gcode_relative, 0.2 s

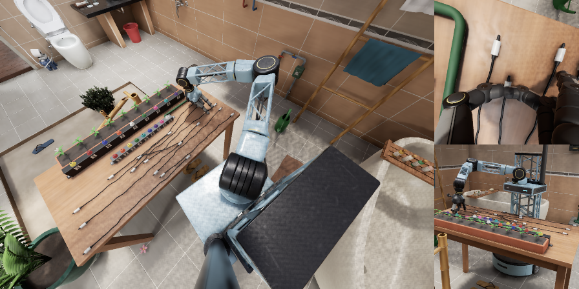R 721 -217 12, 1 -24 -97, -93 -37 8, 0, tips 0 -15 157, 30 106 171, 0 2 153, -30 107 170. Base. Camera -7 162 830, 39 -30 -87, -61 -79 0

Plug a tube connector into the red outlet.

G91 G1 X-0.8 Y9.3 Z18.4 A-1.0 B-0.4 C2.0 S0.0
M100 (thumb) 0.0 1.0 0.9
M100 (index) 0.0 -4.5 3.0
M100 (middle) 0.0 -0.4 0.3
M100 (ring) 0.0 -5.0 2.9
